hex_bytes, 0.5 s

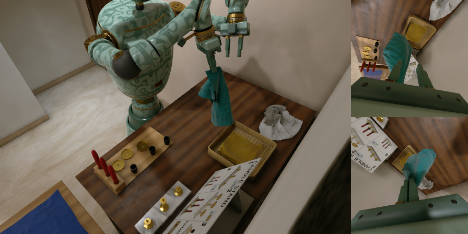R 130 466 697, 29 94 -17, -27 25 93, 2. L 232 486 832, -3 83 -55, 86 -27 -44, 38. Base. Camera 897, -2 72 69, 100 2 0

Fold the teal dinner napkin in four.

7FB82A7F879378DC6AF938B26DD91E77A64A5BA9F9800800800
